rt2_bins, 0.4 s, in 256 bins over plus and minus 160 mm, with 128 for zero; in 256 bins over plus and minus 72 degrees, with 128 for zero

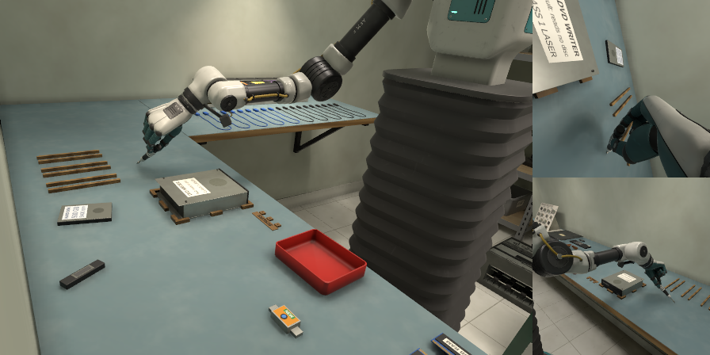R 518 -525 876, 10 -52 -85, 98 19 0, 4, tips 16 34 124, 15 61 125, 6 44 70, -10 41 62, -21 40 56. Base. Camera 978 338 1226, -66 -64 -40, -72 68 9

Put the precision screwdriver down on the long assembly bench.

0 126 138 104 157 134 129 255 129 128 129 128 128 128 128 128 126 128 128 126 128 129 127 128 128 128
